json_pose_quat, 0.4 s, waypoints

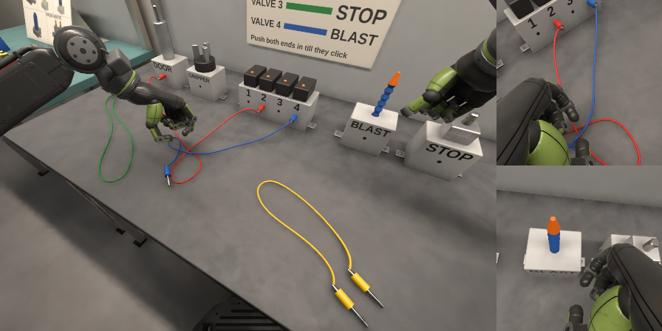R 431 -300 152, 5 47 -88, 59 -73 -35, 13, tips 17 27 106, 17 67 108, 6 43 74, -10 40 66, -21 39 59. L 459 163 66, -34 -14 -93, -70 69 16, 12, tips 17 -28 106, 17 -66 108, 6 -43 74, -10 -40 66, -21 -39 60. Base. Head 0 49. Camera 100 0 389, 65 0 -76, 0 -100 0
{"right": {"position": [0.431, -0.300, 0.152], "rotation": [0.222, -0.924, -0.296, -0.100], "gripper": 0.013, "thumb": [0.017, 0.027, 0.106], "index": [0.017, 0.067, 0.108], "middle": [0.006, 0.043, 0.074], "ring": [-0.010, 0.040, 0.066], "little": [-0.021, 0.039, 0.059]}, "left": {"position": [0.459, 0.163, 0.066], "rotation": [0.187, 0.393, -0.901, -0.006], "gripper": 0.012, "thumb": [0.017, -0.028, 0.106], "index": [0.017, -0.066, 0.108], "middle": [0.006, -0.043, 0.074], "ring": [-0.010, -0.040, 0.066], "little": [-0.021, -0.039, 0.060]}, "base": [0.000, 0.000, 0.000], "head": [0.000, 0.856]}

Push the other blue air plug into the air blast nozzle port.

{"right": {"position": [0.431, -0.299, 0.152], "rotation": [0.221, -0.923, -0.298, -0.100], "gripper": 0.012, "index": [0.017, 0.068, 0.108], "ring": [-0.010, 0.041, 0.066]}, "left": {"position": [0.450, 0.199, 0.055], "rotation": [0.173, 0.251, -0.952, 0.015], "gripper": 0.013, "thumb": [0.017, -0.027, 0.106], "index": [0.017, -0.067, 0.108], "middle": [0.006, -0.044, 0.073]}, "base": [0.000, 0.000, -0.001], "head": [-0.002, 0.854]}
